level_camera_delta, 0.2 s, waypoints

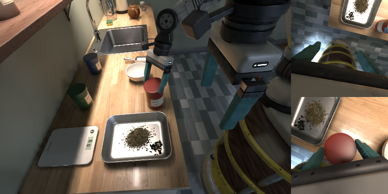R -3 437 483, -26 94 -21, -63 0 78, 91. L 132 245 207, 0 100 0, -3 0 100, 110. Camera 1487, -6 73 68, 100 9 0

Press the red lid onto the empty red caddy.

R502502502497500504490 L500500500500500500500
